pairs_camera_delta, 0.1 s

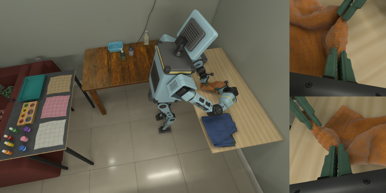R 734 -79 1567, -33 -17 93, 88 -42 23, 4. L 661 -113 1595, 52 69 50, -52 72 -45, 4. Base. Camera 2207, -4 -55 -83

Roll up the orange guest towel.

R: position x=-6 y=+18 z=+4 rotation rx=-0.5 ry=+0.5 rz=-0.2 grip=-4 | L: position x=-6 y=+18 z=+5 rotation rx=-0.1 ry=+0.0 rz=-0.1 grip=-4 | base forward=+0 left=+0 turn_left=+0.0
